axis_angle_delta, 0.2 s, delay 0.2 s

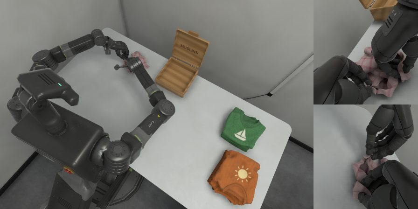R 589 63 16, -5 7 -100, 79 61 0, 0, tips 18 42 122, 23 56 125, 4 56 124, -13 51 122, -28 54 110. L 631 138 53, -7 -6 -100, -76 65 1, 0, tips 17 -46 122, 22 -60 126, 4 -54 124, -12 -53 121, -28 -54 109. Base. Camera 26 -410 1072, 36 19 -91, 44 -90 -1

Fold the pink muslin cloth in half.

right position: -0.1 -0.5 1.7; rotation: -0.60 -0.14 -0.78 1.3; thumb: 0.2 2.5 -1.2; index: -0.3 -1.6 -0.7; middle: 0.1 -0.7 -0.3; ring: 0.0 0.0 0.0; little: 0.0 -0.1 0.0
left position: -0.3 0.2 0.9; rotation: 0.49 -0.61 0.62 0.8; thumb: 0.0 -0.8 -0.3; index: -0.1 0.9 -0.3; middle: 0.0 0.2 -0.1; ring: 0.0 -0.1 0.0; little: 0.0 0.0 0.0
base: 0.0 0.0 0.0
